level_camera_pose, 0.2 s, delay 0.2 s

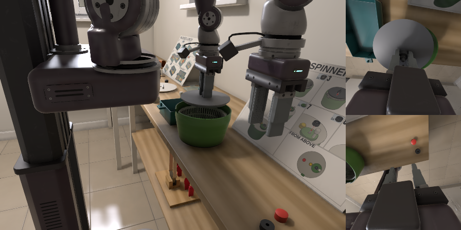R 176 173 377, 1 100 0, 27 0 -96, 45. L 112 215 701, 1 100 1, 27 0 -96, 23. Base. Camera 364, 1 39 92, 100 -2 0
R544543344501600500527500404045 L528554425501600501527500404023 B500500500

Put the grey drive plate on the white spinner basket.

L527554425501600500527500404000
